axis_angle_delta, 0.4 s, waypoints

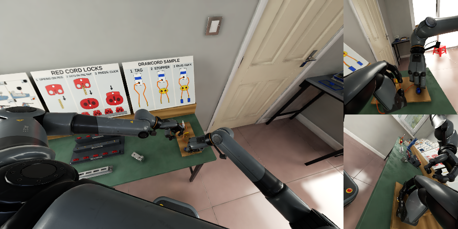R 431 -22 808, 4 12 -99, -20 97 11, 0, tips 17 38 107, 24 53 107, 6 44 67, -13 40 59. L 449 77 896, -16 -42 -89, -73 66 -17, 5, tips 17 -31 108, 25 -62 109, 6 -44 74, -13 -40 67. Base. Head 15 49. Camera 125 20 1454, 64 17 -75, 26 -97 0

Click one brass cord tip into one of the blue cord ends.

right position: 0.0 -0.1 1.1; rotation: -0.53 0.79 -0.30 0.1; thumb: 0.1 0.6 -0.3; index: 0.0 -0.5 -0.2; middle: 0.0 0.1 -0.4; ring: 0.0 0.1 -0.2
left position: 0.0 0.0 0.0; gripper: 0.6; thumb: 0.0 0.0 0.0; index: 0.0 0.0 0.0; middle: 0.0 0.0 -0.1; ring: 0.0 0.0 0.0
